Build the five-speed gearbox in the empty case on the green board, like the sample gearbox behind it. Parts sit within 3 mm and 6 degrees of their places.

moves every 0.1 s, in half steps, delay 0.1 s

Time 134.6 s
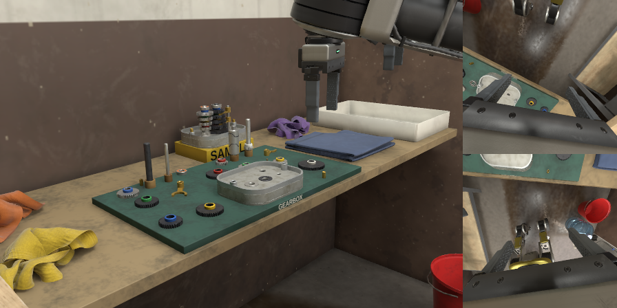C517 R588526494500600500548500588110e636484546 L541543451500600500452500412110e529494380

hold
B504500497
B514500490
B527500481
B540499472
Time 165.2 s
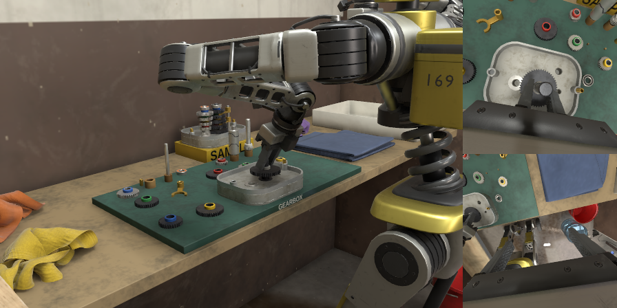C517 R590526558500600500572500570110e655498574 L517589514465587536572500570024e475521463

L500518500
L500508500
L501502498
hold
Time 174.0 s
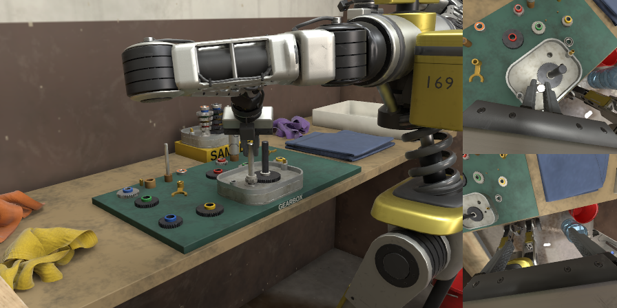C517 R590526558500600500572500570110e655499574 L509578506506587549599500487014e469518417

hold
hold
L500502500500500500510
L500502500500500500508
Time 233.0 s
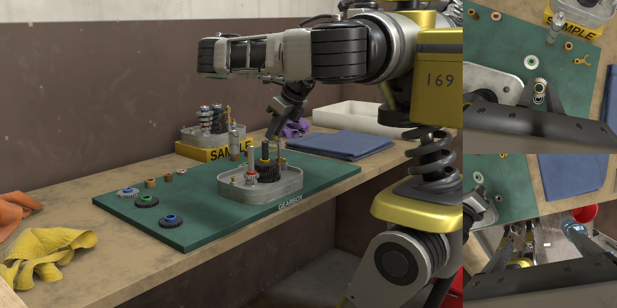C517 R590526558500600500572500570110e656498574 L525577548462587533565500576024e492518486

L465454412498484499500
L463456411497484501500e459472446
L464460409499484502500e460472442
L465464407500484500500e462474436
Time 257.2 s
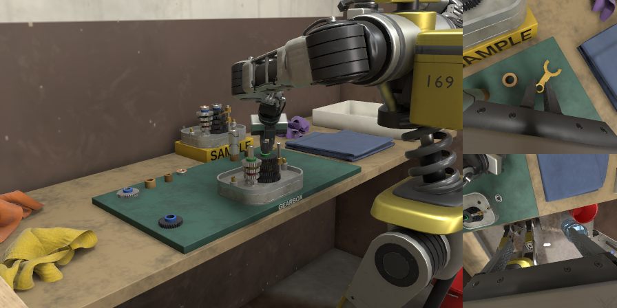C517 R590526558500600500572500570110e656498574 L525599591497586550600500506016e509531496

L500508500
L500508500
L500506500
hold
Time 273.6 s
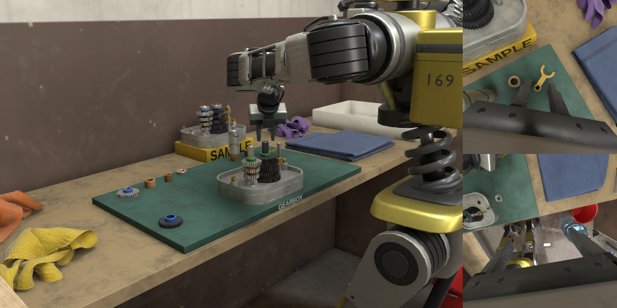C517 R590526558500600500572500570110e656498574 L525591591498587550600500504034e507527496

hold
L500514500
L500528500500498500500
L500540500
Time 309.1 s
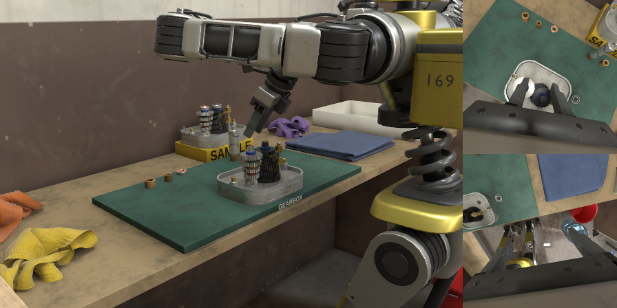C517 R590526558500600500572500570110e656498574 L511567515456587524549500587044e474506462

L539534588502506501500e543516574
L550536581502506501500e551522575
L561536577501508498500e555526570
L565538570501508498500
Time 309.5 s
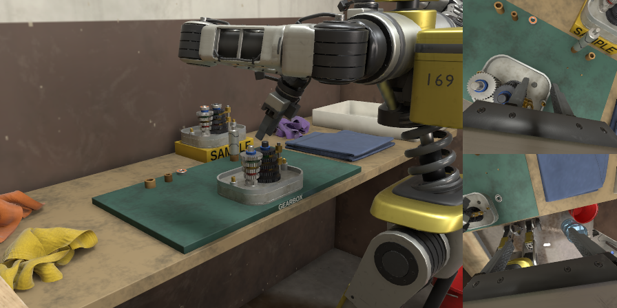C517 R590526558500600500572500570110e656498574 L520574533457587526553500585044e484510478

L565548559500506500500
L556556549502504501500
L538558534502504501500
L520554516
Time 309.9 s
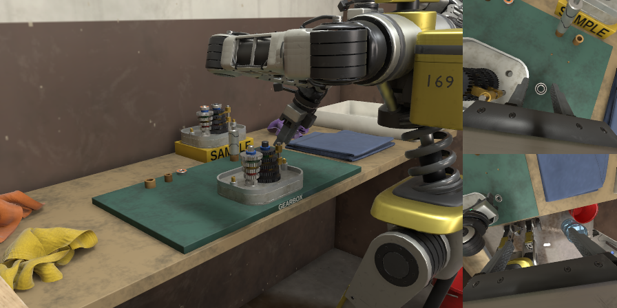C517 R590526558500600500572500570110e656498574 L533584545458587528556500583044e497517490

L507536505
L502518501
L500506500
hold
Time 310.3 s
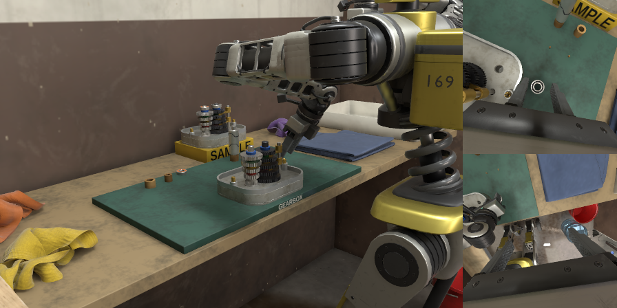C517 R590526558500600500572500570110e656498574 L534591547458586528556500583044e500522492

hold
L500516500
L497532501
L497544501
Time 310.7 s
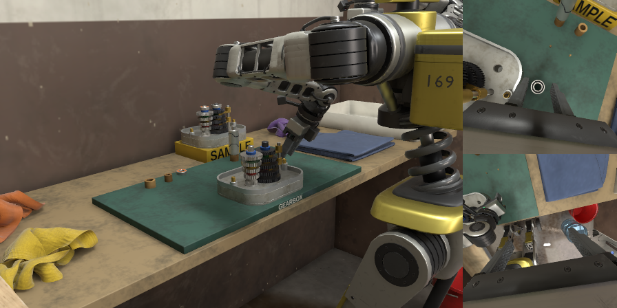C517 R590526558500600500572500570110e656498574 L534593547458587528556500583044e500523492

L500544500
L500536500
L500522500
hold
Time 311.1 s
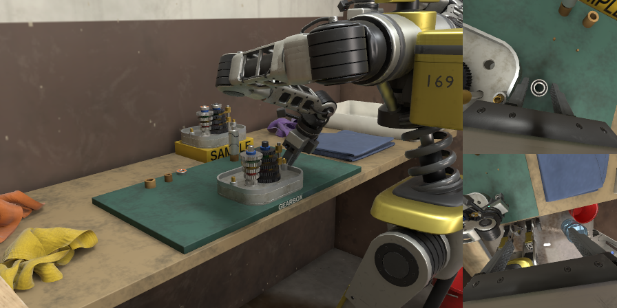C517 R590526558500600500572500570110e656498574 L534601547458587528556500583044e502528492

L502502501
hold
hold
L500500500500500500460
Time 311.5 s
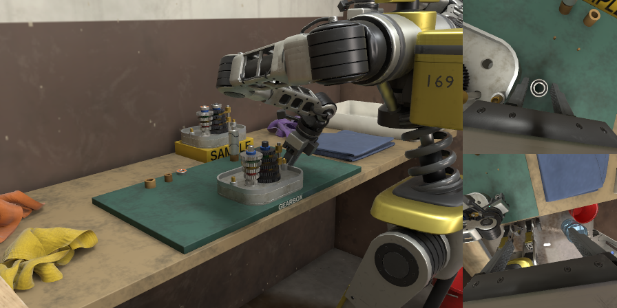C517 R590526558500600500572500570110e656498574 L534602547459586528556500583044e502528492

L500500500500500500460
L500500500500500500465
hold
L500496500
L500482500
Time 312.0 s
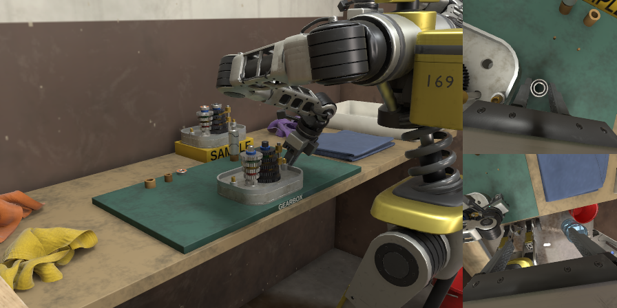C517 R590526558500600500572500570110e656498574 L534602547458586528556500583034e502528492

L498462499
L499438497
L501416498e487446499
L500400496500502500500
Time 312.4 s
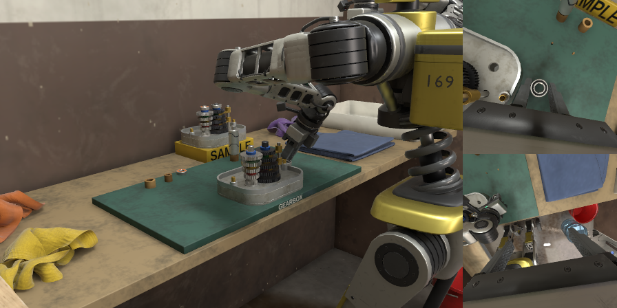C517 R590526558500600500572500570110e656498574 L534594547459587528557500582034e500524492

L501394492500504500500
L503392486500506500500
L505392482500506500500
L506396472498506499500
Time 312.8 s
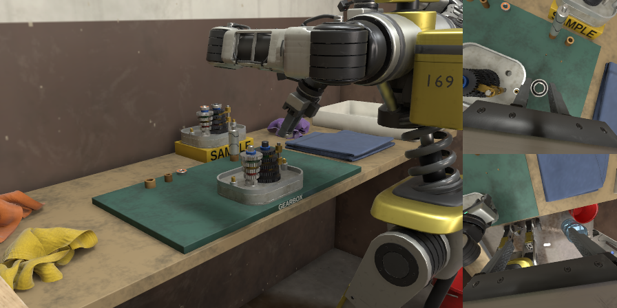C517 R590526558500600500572500570110e656498574 L535572545460587530559499581034e497511490

L508402462498506499500e486440480
L509414443500506500500e487424472
L509424426500508500500e484422462
L494432421500508500500e476422444
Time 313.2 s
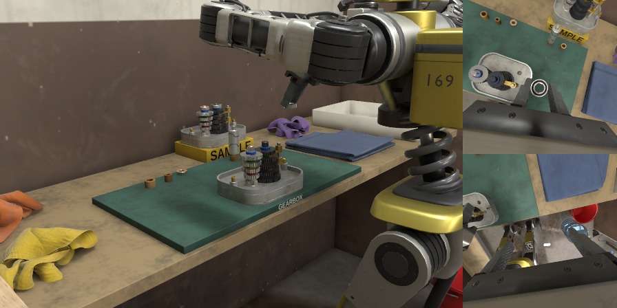C517 R590526559500600500572500570110e656498574 L536551537462587532563499578034e494498486

L473436424500506500500e465434429
L451442437498506499500e453462420
L435454452497506501500
L434490466498506499500
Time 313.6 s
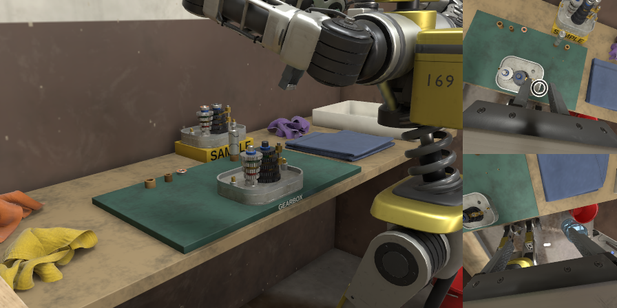C517 R590526558500600500572500570110e656498574 L531537521463587534567499574034e486485472

L445532475500504500500
L461572483500504500500
L474594490500504500500
L485604494500504500500
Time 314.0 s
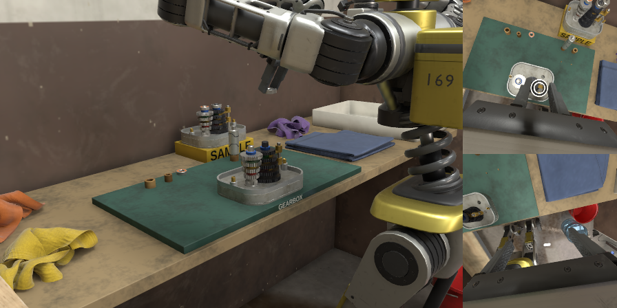C517 R590526558500600500572500570110e656498574 L520542515465587535570500571034e477491460

L493602497
L497584497500502500500
L498562499e501532509
L500536500
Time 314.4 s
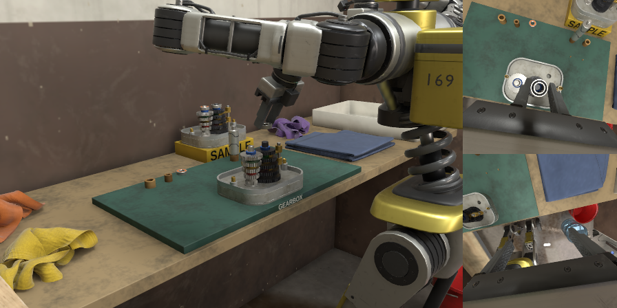C517 R590526558500600500572500570110e656498574 L517563514465587536571500570034e474503460

L500516500
hold
hold
hold
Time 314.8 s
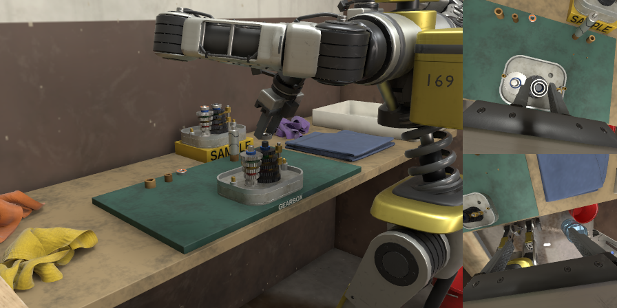C517 R590526558500600500572500570110e656498574 L517568514466587536572500570034e474506461

L500508500
L500518500
L502524501
L502522501
L500522500
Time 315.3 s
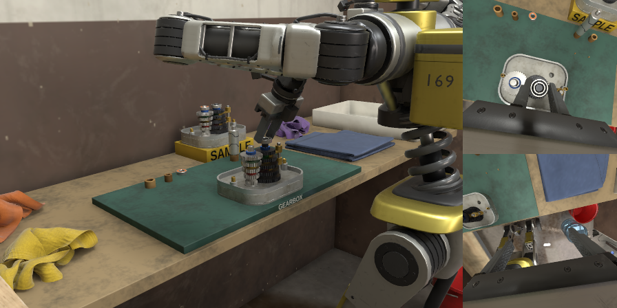C517 R590526558500600500572500570110e656498574 L517571514465587536571500570034e474508461

L501526498
L501524498
hold
hold
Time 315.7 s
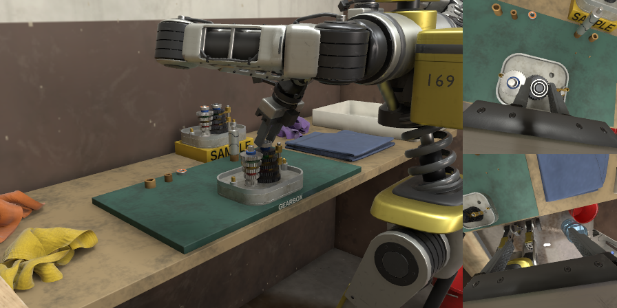C517 R590526558500600500572500570110e656498574 L518573514465586537571499570034e474509462

hold
L501508498
L501502498498500499510
L500500500
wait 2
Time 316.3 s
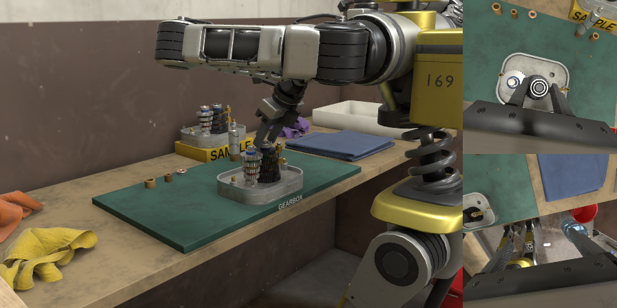C517 R590526558500600500572500570110e656498574 L518573514465586536571500570044e474509462

L500496500
L500482500
L496468500500500500504
L479470511
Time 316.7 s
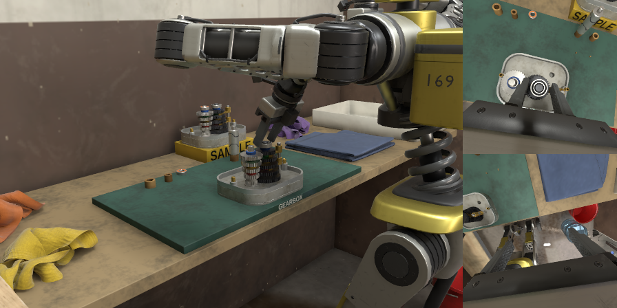C517 R590526558500600500572500570110e656498574 L518572514465586536571500570044e474509462

L456482526e493480474
L433498541
L416514552
L408526555
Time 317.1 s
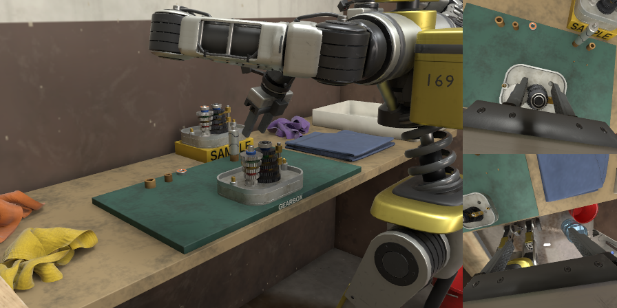C517 R590526558500600500572500570110e656498574 L509568519465586536571500570048e473505456

L407530554
L408532555e498514495
L408536555
L410536556
